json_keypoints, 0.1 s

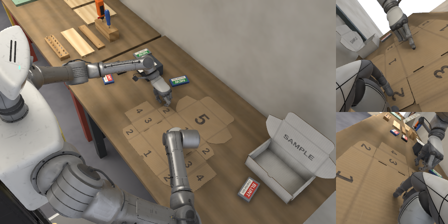R 560 -44 16, 1 1 -100, 26 96 1, 66, tips 9 -6 133, 16 106 135, 7 47 80, -11 43 71. L 677 185 27, 3 -15 -99, -14 98 -16, 10, tips 17 -32 122, 18 -70 123, 7 -47 80, -11 -44 71. Base. Camera 61 -603 1176, 41 49 -77, 79 -61 3
{"right": {"points": [559.2, -45.0, 136.0, 548.8, -85.8, 15.6, 571.5, -2.5, 16.4], "thumb": [9.5, -5.8, 132.9], "index": [16.4, 106.4, 135.3], "middle": [6.7, 47.0, 80.3], "ring": [-10.5, 43.3, 71.4]}, "left": {"points": [673.7, 203.9, 145.7, 674.6, 200.3, 24.8, 678.8, 170.6, 29.5], "thumb": [16.5, -31.6, 122.2], "index": [18.1, -69.6, 123.4], "middle": [6.6, -46.7, 79.7], "ring": [-10.7, -43.7, 71.4]}, "base": [0.0, 0.0, 0.000]}

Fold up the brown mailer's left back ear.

{"right": {"points": [558.7, -46.8, 126.5, 548.2, -85.4, 6.0, 570.0, -5.5, 7.0], "thumb": [10.4, -2.2, 133.9], "index": [16.7, 106.3, 135.1], "middle": [6.7, 47.0, 80.4], "ring": [-10.5, 43.3, 71.5]}, "left": {"points": [675.6, 203.7, 145.6, 676.5, 200.2, 24.6, 680.7, 170.3, 29.4], "thumb": [17.1, -31.2, 122.6], "index": [18.0, -69.8, 123.5], "middle": [6.6, -46.7, 79.8], "ring": [-10.7, -43.7, 71.5]}, "base": [0.0, 0.1, 0.000]}
